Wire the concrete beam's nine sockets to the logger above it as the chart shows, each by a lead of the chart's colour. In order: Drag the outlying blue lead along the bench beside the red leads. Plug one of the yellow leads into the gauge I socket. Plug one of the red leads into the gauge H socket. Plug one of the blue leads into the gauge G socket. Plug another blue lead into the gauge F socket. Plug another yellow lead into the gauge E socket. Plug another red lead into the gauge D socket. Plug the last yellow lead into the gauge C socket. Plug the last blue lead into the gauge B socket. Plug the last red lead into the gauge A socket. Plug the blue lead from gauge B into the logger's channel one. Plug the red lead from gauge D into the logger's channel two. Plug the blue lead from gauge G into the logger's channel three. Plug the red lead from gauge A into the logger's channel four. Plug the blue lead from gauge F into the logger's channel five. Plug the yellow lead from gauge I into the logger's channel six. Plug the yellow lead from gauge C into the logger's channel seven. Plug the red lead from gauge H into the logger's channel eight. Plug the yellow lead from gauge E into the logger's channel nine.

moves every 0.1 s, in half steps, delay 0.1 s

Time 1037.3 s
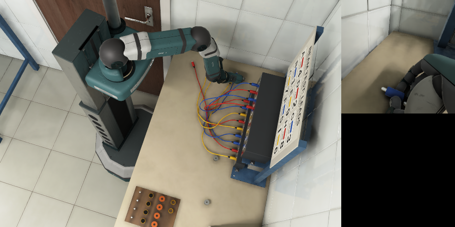C567 R585901470518585550594500466001t518534606i519558607m506544567e523773445

hold
hold
R489488503500498500500m500501498
R477472508
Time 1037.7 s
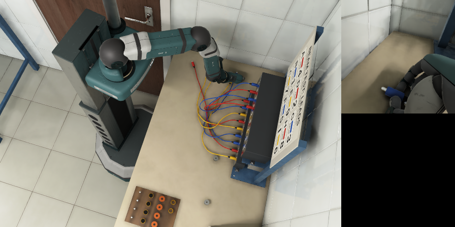C567 R585901471518585550594500466001t519534606i519558607m506544564e523773445

R465454513500496500500
R455440515500496500500t500505497i501494496
R445422512505500505500
R437408504509506511500t500507496i501492495
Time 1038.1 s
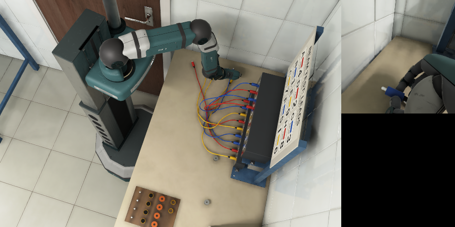C567 R578892473517585550595500468002t519534606i519558607m506545563e523763447

R436396491512514516500t501508496i502491495
R440390477516520519500t501510495i502489494
R443388466517528521500t501511494i502488493
R448392455518534524500t501513493i503487492
